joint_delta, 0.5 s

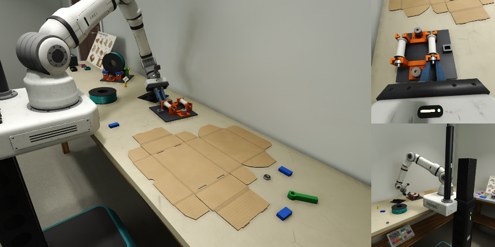R joints -25 56 98 -44 62 155, 539 73 859, -7 -71 -70, -99 10 0, 13. Torso joints 571. Base. Camera -55 -822 1294, 57 68 -46, 78 -62 5

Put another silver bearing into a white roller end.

R467462494560538429522
